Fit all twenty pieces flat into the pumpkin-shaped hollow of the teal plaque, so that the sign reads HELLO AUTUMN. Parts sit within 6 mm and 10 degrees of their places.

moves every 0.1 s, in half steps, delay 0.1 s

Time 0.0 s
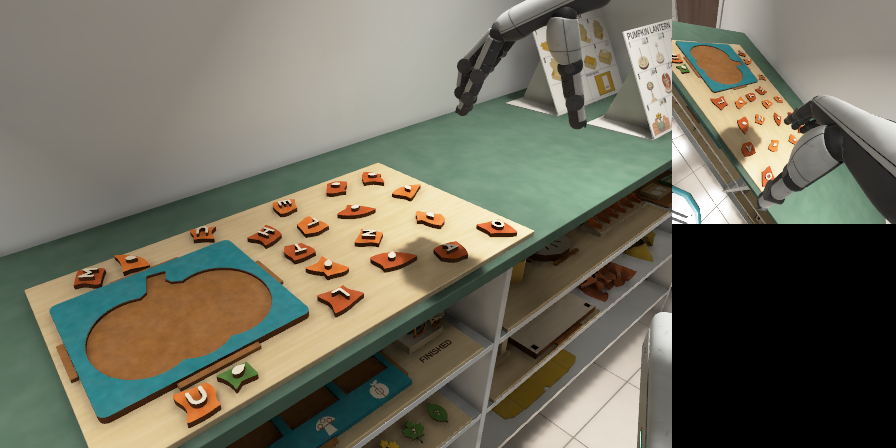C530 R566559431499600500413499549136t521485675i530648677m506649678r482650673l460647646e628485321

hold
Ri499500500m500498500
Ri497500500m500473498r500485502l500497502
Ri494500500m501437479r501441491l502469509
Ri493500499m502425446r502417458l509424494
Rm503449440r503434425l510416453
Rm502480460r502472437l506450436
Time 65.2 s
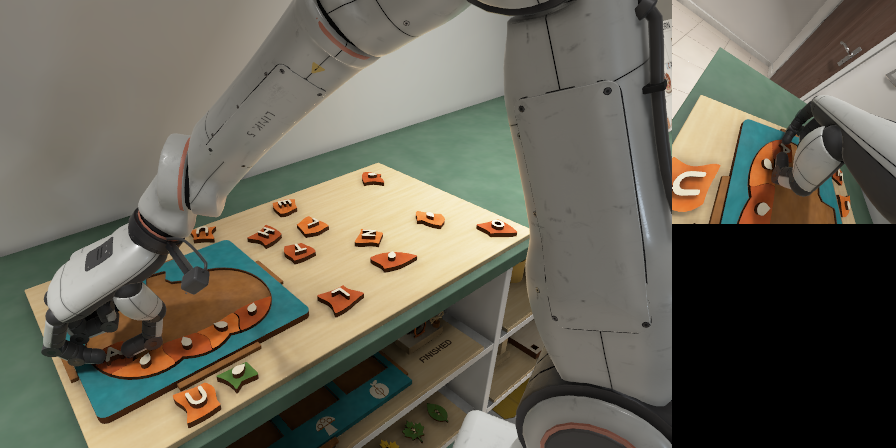C530 R422621370490599513405494471008t524545655i525587657m509563591r485560581l469559573e529498330

Rm500500509r500498509l501498507
Rt501500500m500500509
Rm500499507r500499507
Rr500499504l500500502
Rm499500502r500500503l500500502
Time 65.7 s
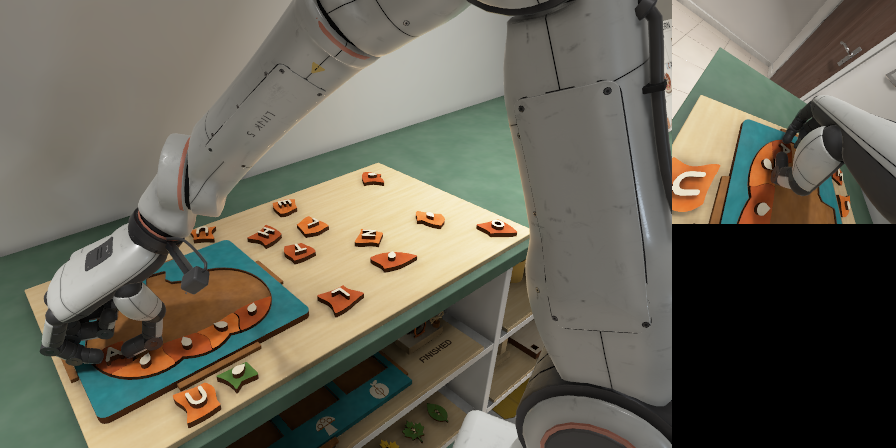C530 R421621370490599513405494471008t524545655i525588657m509561603r486557591l469556581e529498330

Rl500500502
R502494500t500498499i500502499r500500501l501500502
R502486500m500501501
R503474505t500499500l501499501
R503464515l501499501
R506464542498502500500
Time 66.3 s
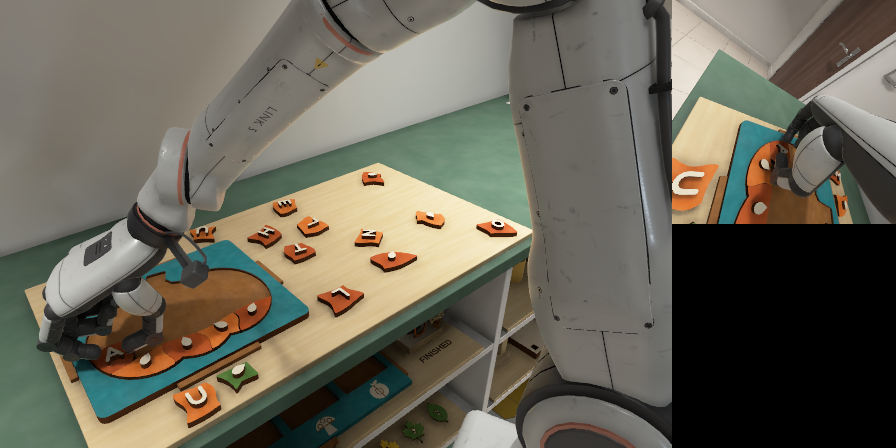C530 R422617371490599513405494470011t524543654i525590656m509562605r486557594l470556584e531498329

R511470576496504497500
R515482607495506497500
R516490630492506498500
R518498641492506498500
R518498641495508497500
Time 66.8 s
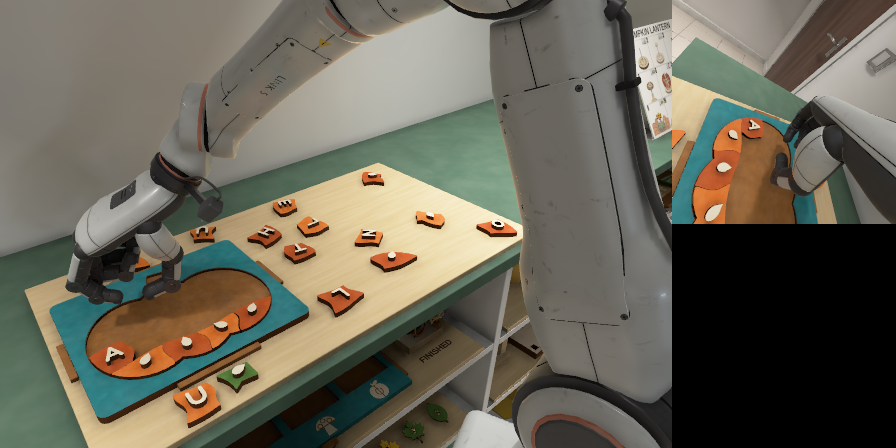C530 R425612397492599509403494474011t524544655i525590656m509562605r486557594l470555584e526503343

R518498641495508497500
R518498641494508499500
R518502641494508499500
R515510634496508499500
R512520619496508499500
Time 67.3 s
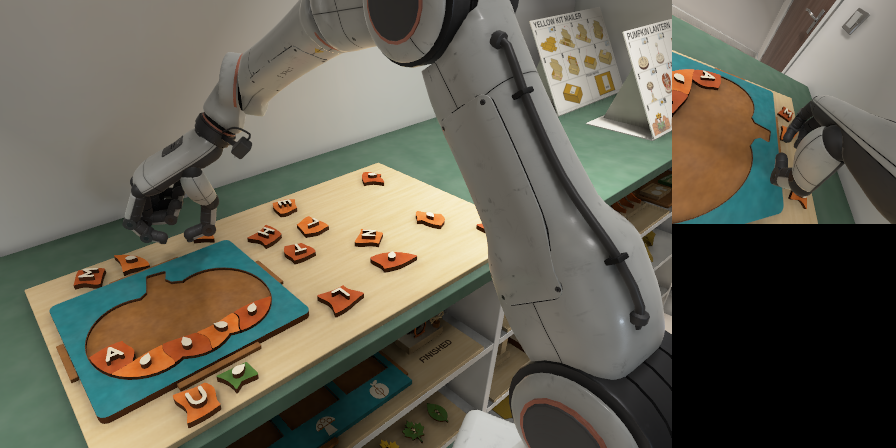C530 R429612431494600502402495481011t524544655i525590656m509562605r486557594l470555584e520514361

R510528592498506500500
R505528556
R501524525502502500500
R499514506
hold
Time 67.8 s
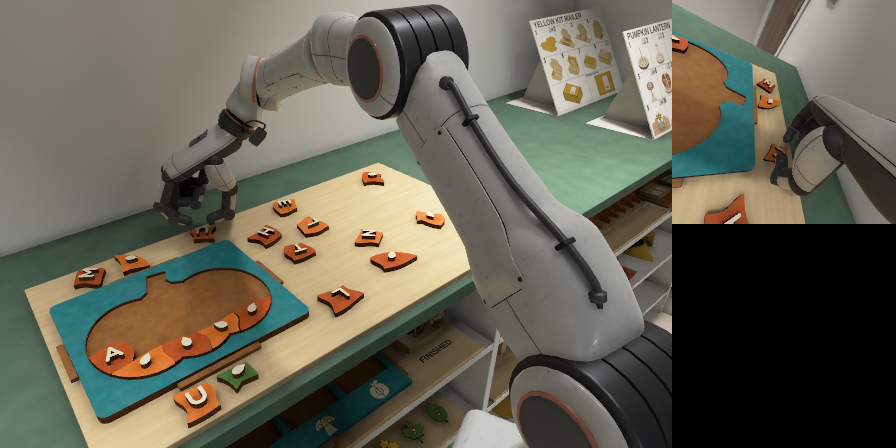C530 R431620453495600498401495485011t524544655i525590656m509562605r486557594l470555584e517530377

hold
hold
hold
hold
hold
R499496496
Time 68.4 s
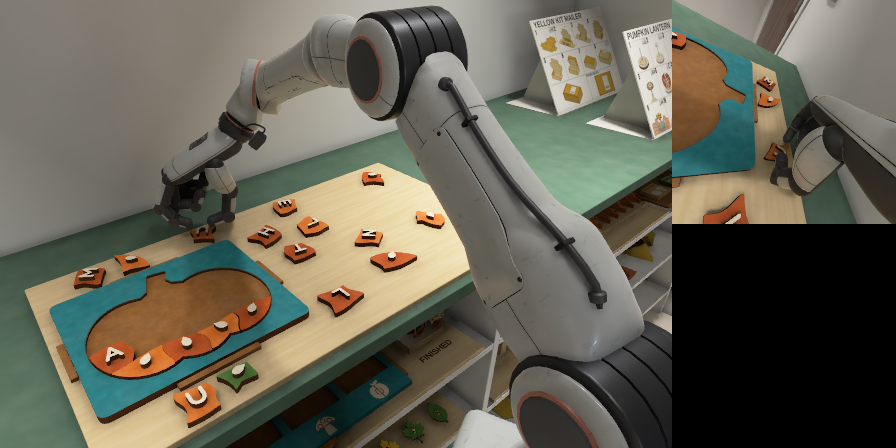C530 R431620453495600500401495485011t524544655i525590656m509562605r486557594l470555584e517529377

hold
hold
hold
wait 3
R504506499500500502500
R504514499
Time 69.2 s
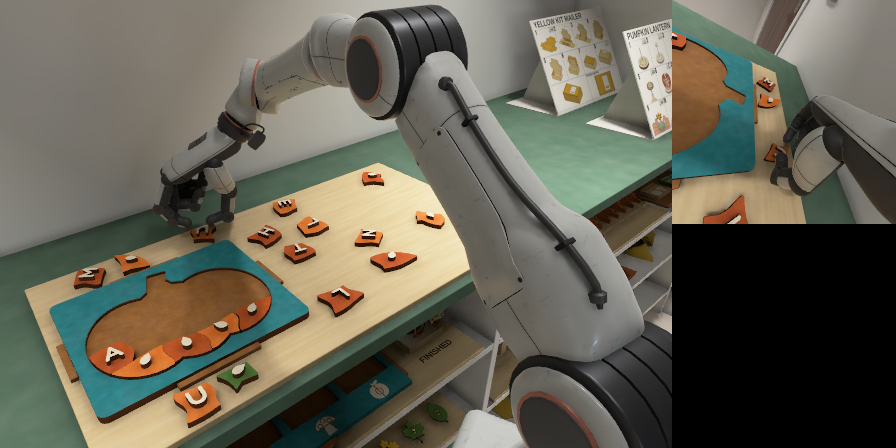C530 R431621453495600499401495485011t524544655i525590656m509562605r486557594l470555584e517529377

R504516499
R502510498
R502504498
hold
hold
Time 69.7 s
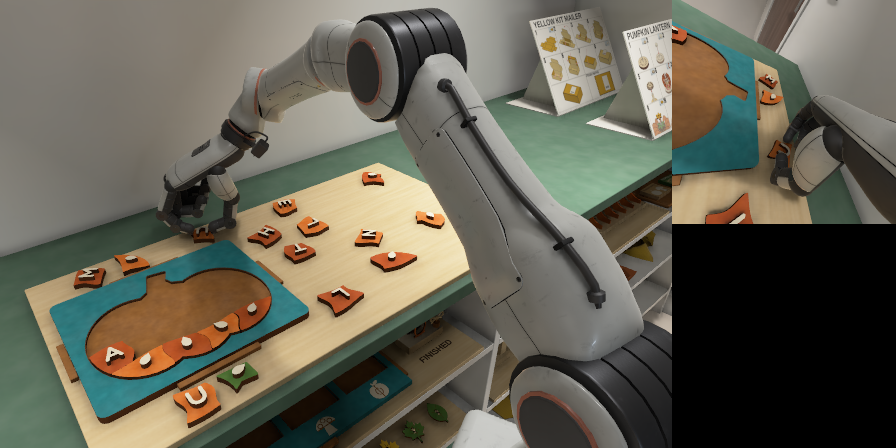C530 R432624453494600499401494485011t524544655i525590656m509562605r486557594l470555584e517530377

hold
Rt500505500i500495500
hold
Rt500504500i501495500
Rt500503500i501495500
Ri501495500
Rt500499499i500498499
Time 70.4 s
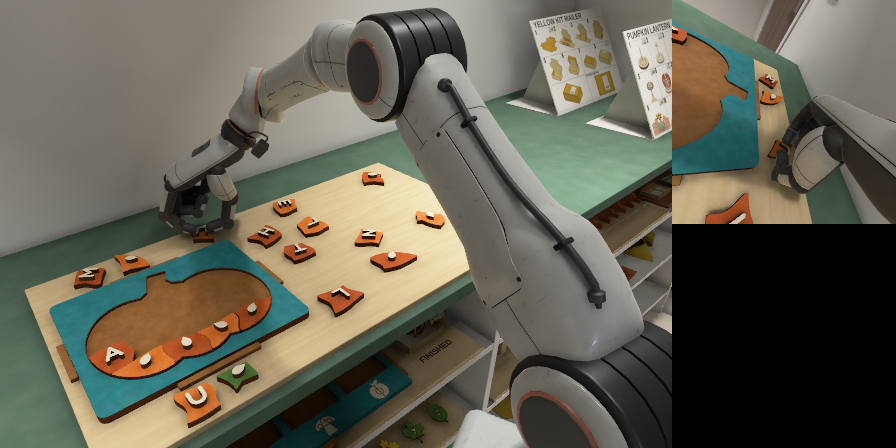C530 R432623453494600499401494485004t524548655i526585657m509562605r486557594l470555584e517530377

Rt500502497i500497497m500500497r500501497l500501498
Rt501505497i501495497m500499495r500500496l501500496
R500490498i501496498m500500495r500500496l501501496
R500478498t501507498i501494498m500500495r500500496l501501496
R501464496500502500500m500500496r500500496l501501497
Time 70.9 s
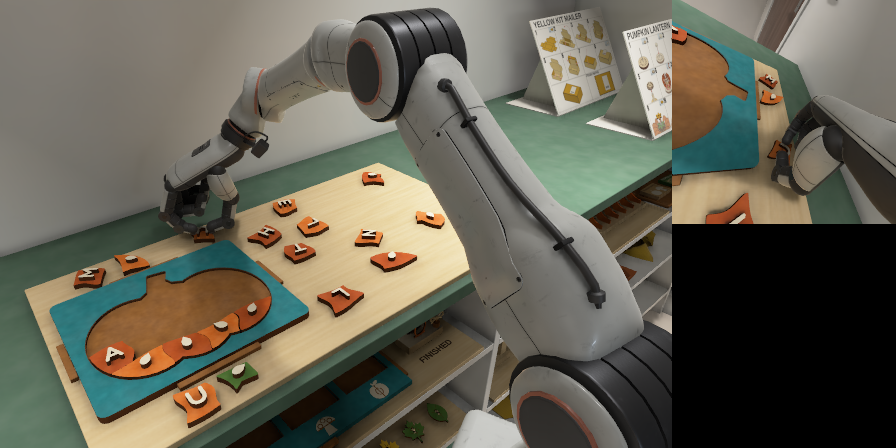C530 R432623453494600499401494485004t525547654i526584656m509562600r486557590l470556581e517530377

R500452490500508500500m500500496r500501496l500501497
R498452479500520500500m500500496r500501496l500501497
R496458462500538498500m500500496r500501496l500501497
R496474452500548492500m500500496r500501496l500501497
R494486452499548485500
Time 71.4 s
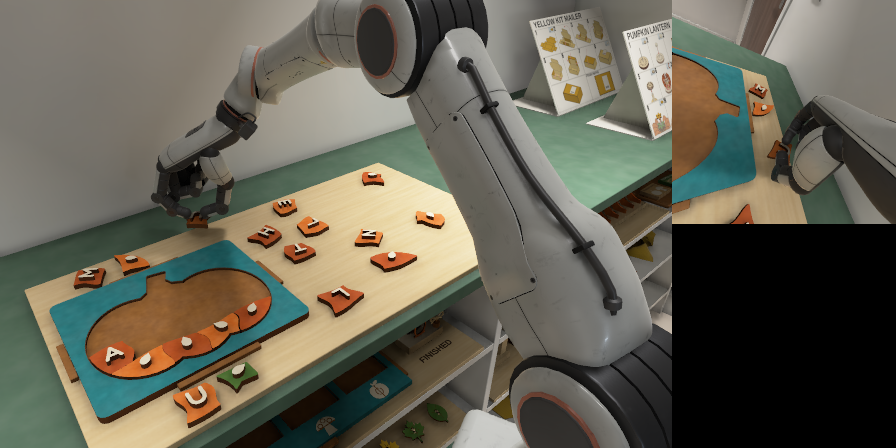C530 R431613449495600499400495501004t525548655i526584657m509562594r486558584l470558575e519520369

R493496456498546481500m500501497r499501497l500501498
R492498460496544479500
R494496460494544480500m500502498r499502498
R496496460495546485500
R497498456495548487500
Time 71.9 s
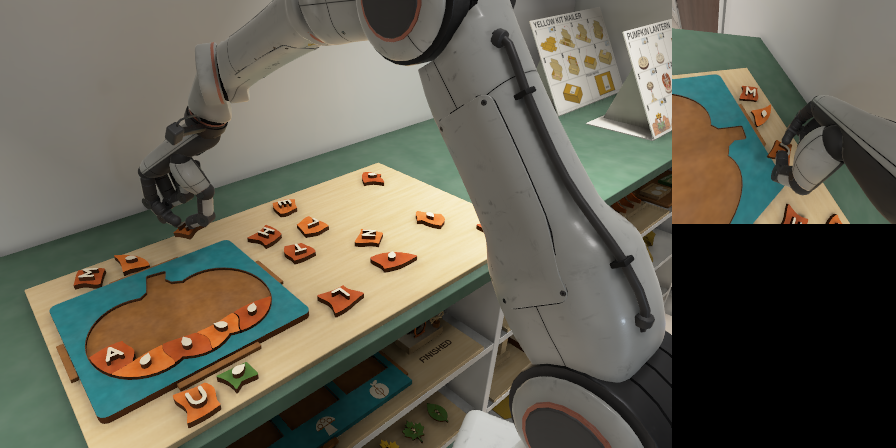C530 R430611436511599493413513548005t525548655i526584657m509564589r485560580l469559572e519510353

R499498455498550491500
R501498453501552496500
R502496451502550500500
R502498451506548501500
R503498456510544502500
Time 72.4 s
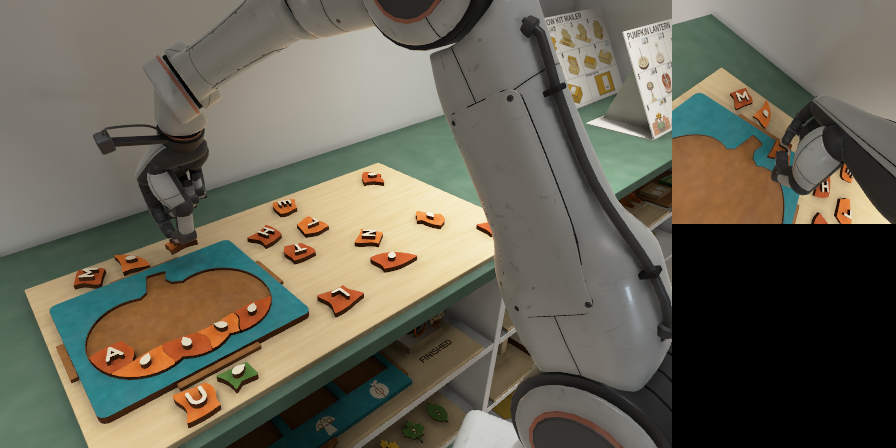C530 R430611424509599485442517579005t525548655i526584657m509564589r485560579l469559572e520505345

R503498456514540503500
R505500456516540503500
R503500456518540504500
R501500445518548502500
R502498433516562499500
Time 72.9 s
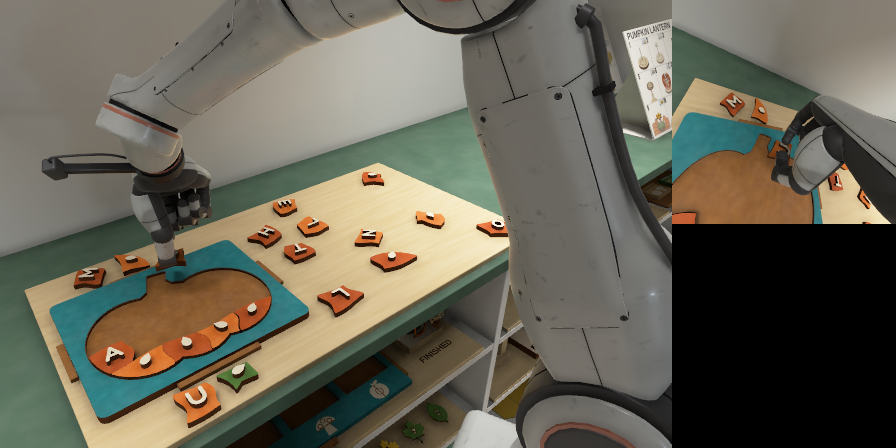C530 R430611413500600496477504597005t525548655i526584657m509564589r485560579l469559572e522501334

R501498425513572499500
R500498418507578497500
R499504414501580496500
R499510408497584495500
R498518418497574495500
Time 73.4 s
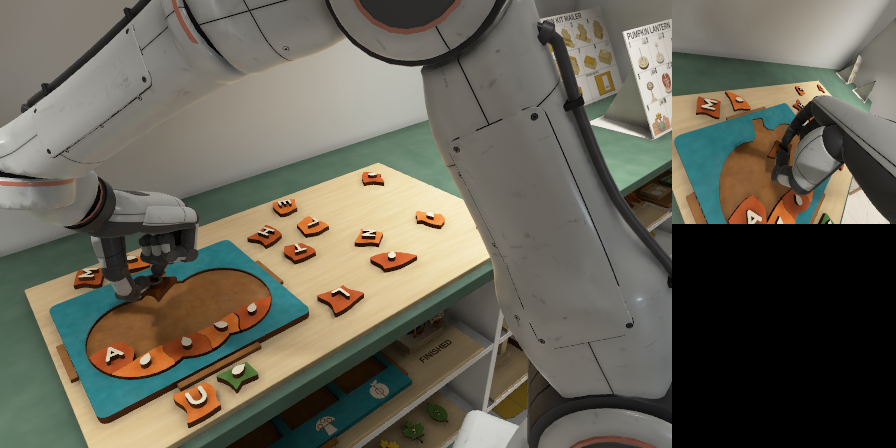C530 R430610392500600506543495590005t525548655i526584657m509564589r485560579l469559572e511505328

R499524436496556497500
R502524460495536497500
R504520482495518497500
R501512494496506499500
hold
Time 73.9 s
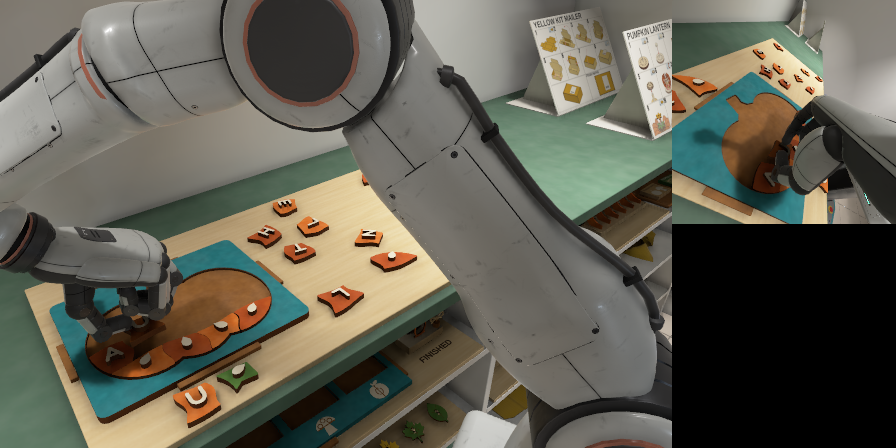C530 R429616378504600504579494561005t525548655i526584657m509564589r485560579l469559572e497514329

R502500500
R504500501
hold
hold
hold
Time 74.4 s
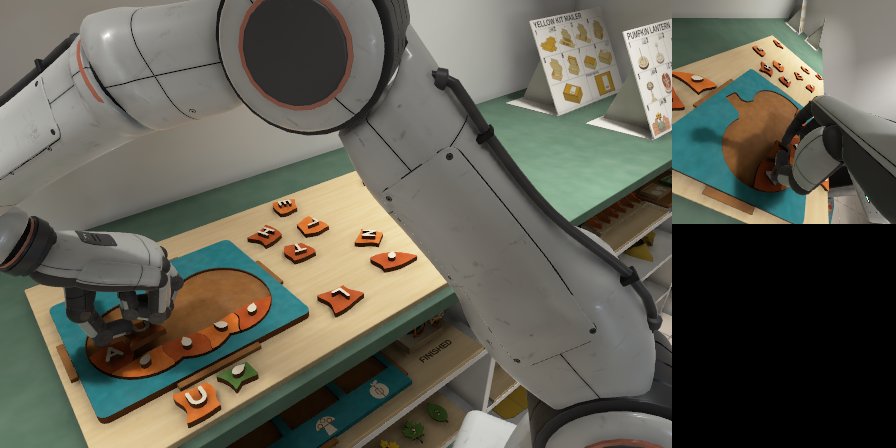C530 R429617377504600503579495561005t525548655i526584657m509564589r485560579l469559572e497514329

hold
hold
hold
hold
R504498503
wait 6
R502502500
R502506500502498502500
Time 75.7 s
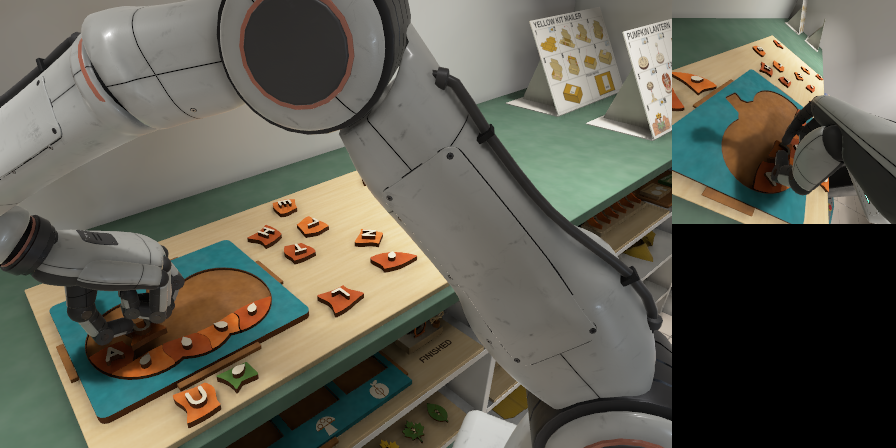C530 R430617378504600503579495561005t525548655i526584657m509564589r485560579l469559572e497514329

R502510500504498503500
R502508498504498503500
R502510498504498503500
R502510498
R500508500
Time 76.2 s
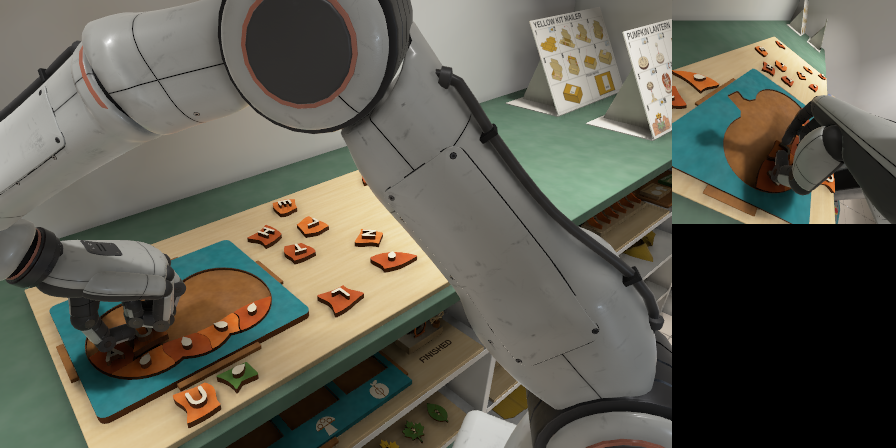C530 R429620378502600506578495563005t525548655i526584657m509564589r485560579l469559572e498514328

R502508500
R502508498
R503506496500502500500
R501504494
hold
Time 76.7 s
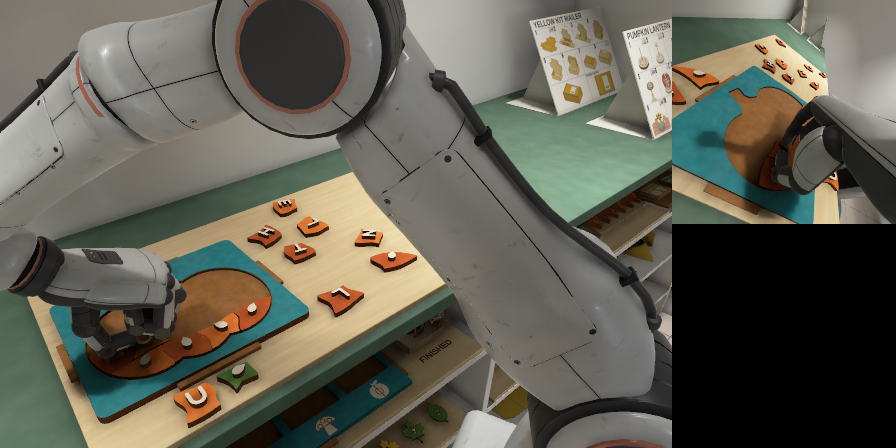C530 R429622377502600506578495562005t525548655i526584657m509564589r485560579l469559572e497514328

R502502500
hold
hold
R502498500
hold
hold
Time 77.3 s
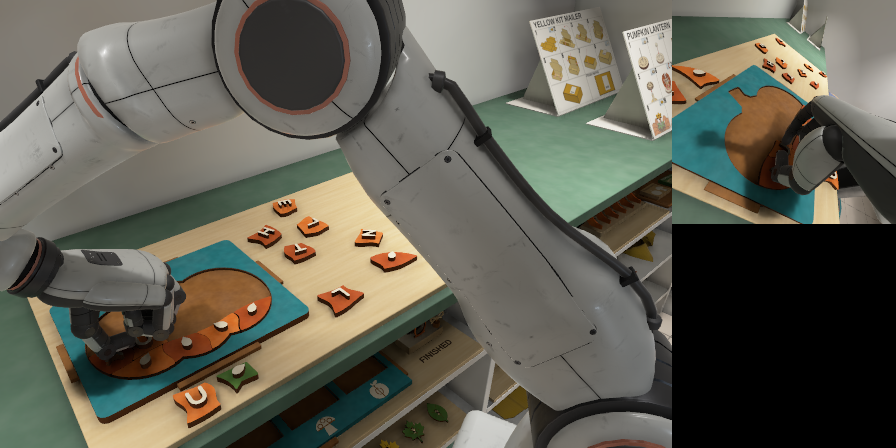C530 R429622377502600506578495562005t525548655i526584657m509564589r485560579l469559572e497514328

hold
Rt501504499r500501500
Rt500502500i500497499
R502500500t500499500i500501500r500500499
Ri500502500r500499500
Rt500498500i500503500
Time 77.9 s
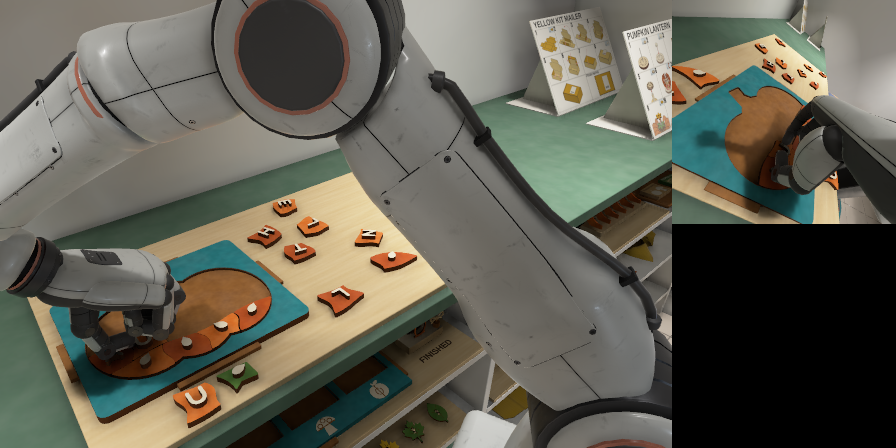C530 R429622377502600506578495562005t525548655i526585657m509564589r486560579l469559572e496514328

Rt500497500
Rl499500500
Rt500497500i500501500
Rt500497501
Rt500497501
Rt500497501
Rt500497501l501500500
hold
Rt500495502i500501500
R502492498t499492501i499505499m500498507r500498503l502498505
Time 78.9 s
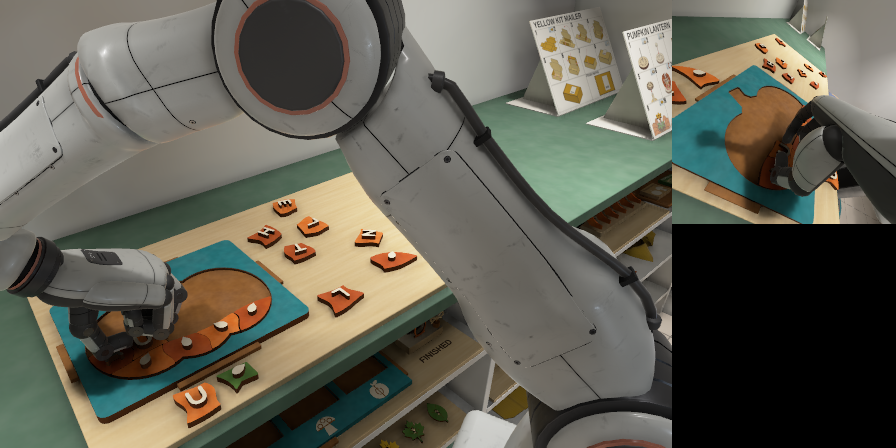C530 R429622377502600506578495562010t525545654i525588657m509564589r486560580l468559572e497514328

R504482499t499492501i499504499m500499508r500498509l501499505
R509470506500496500500m500500508r500499507l501498505
R515460515500492500500t500502499m500500508r500499504l501497505
R533462537500478500500t500504499m500499507r500500503l501497505
R555472562498460500500m500499505r500500503
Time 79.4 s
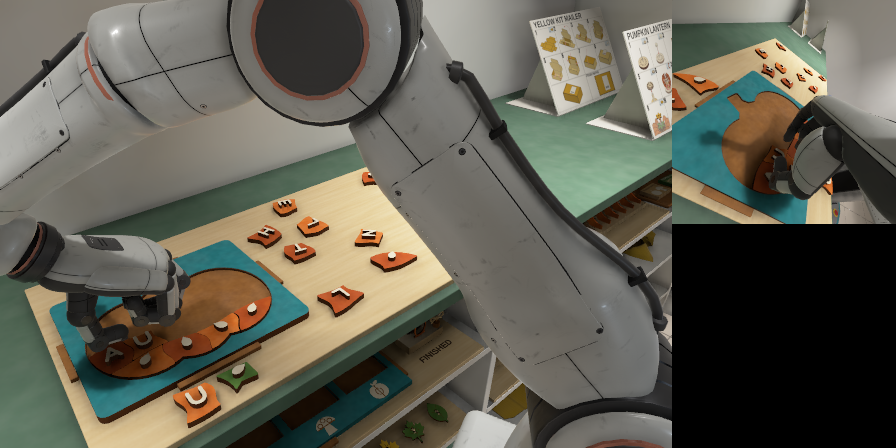C530 R431616379501600506575495566017t524538655i524592656m509562601r486557588l469555580e503509328

R574482585498448498500t500502500m500500503r500500503l501500503
R586492599500440498500m500500502r500500503
R591498602500438498500r500500503l500501502
R592498601500436500500
R585498593498440502500
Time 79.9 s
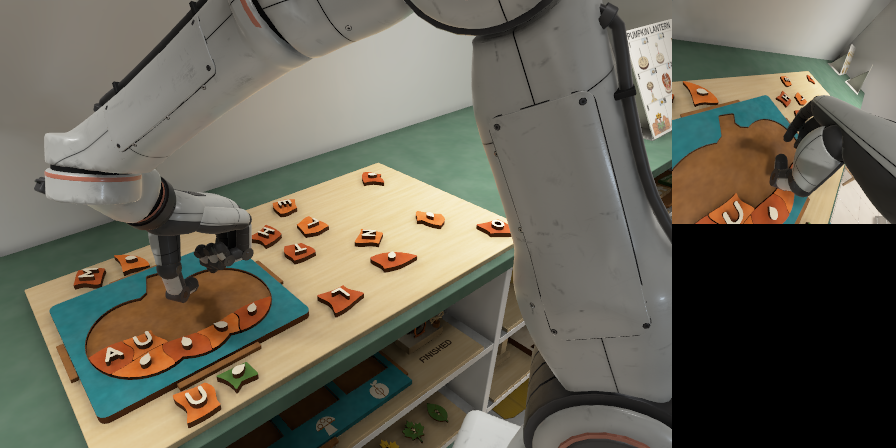C530 R452613404500600503532497595014t524541654i524592656m509562605r486557593l470555584e529498328

R580500586494446501500
R565500573488456500500
R551498560486466499500
R547500559496466499500
R557508563514462503500
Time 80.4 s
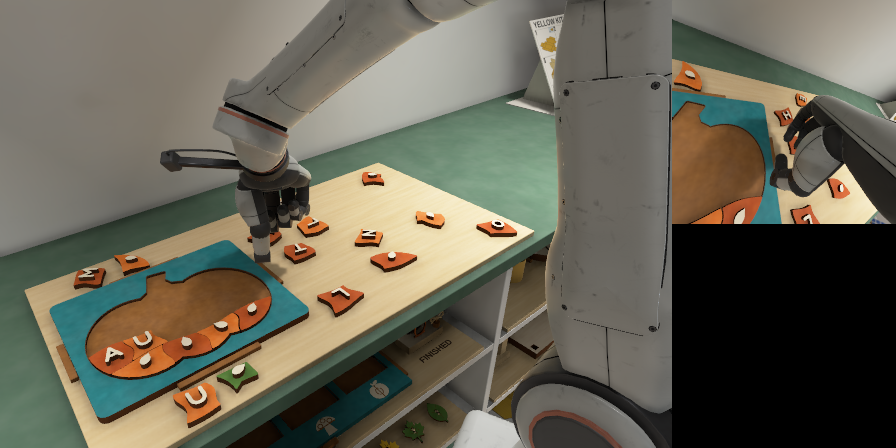C530 R469613424500600493487507599014t524541654i524592656m509562605r486557594l469556585e540496329

R556520554522464504500
R541528537517474506500
R522530521509486504500
R510524510
R504516503
